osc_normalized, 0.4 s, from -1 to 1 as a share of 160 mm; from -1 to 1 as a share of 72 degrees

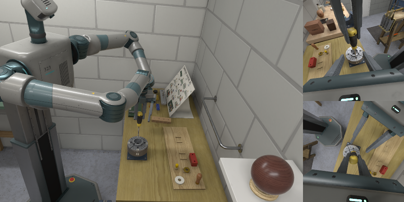R 471 225 250, 0 0 -100, 82 57 0, 31. L 467 277 198, 18 -77 -61, -98 -22 0, 75. Camera 843 -751 1043, -25 80 -54, 93 35 8

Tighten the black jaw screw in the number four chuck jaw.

[0.001, -0.001, 0.000, 0.005, -0.006, -0.547, 0.67, 0.000, 0.000, 0.000, 0.000, 0.000, 0.000, -0.17]
